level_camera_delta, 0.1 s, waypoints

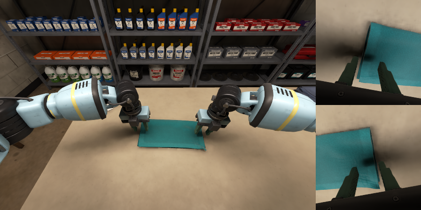R 197 474 296, -14 99 1, 99 14 -3, 42. L -77 472 313, 13 99 0, 99 -13 -5, 42. Base. Head 0 46. Camera 1337, 0 72 70, 100 0 0

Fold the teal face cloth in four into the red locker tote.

R500502500499503500500 L500501501500500500500 B500500500
